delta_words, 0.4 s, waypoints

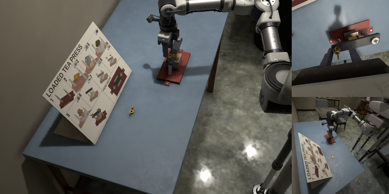R 40 975 1032, 1 100 -1, 38 1 93, 48. Base. Camera 1127, -4 78 62, 100 6 0

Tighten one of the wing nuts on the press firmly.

R right 1 away 24 ccw 8
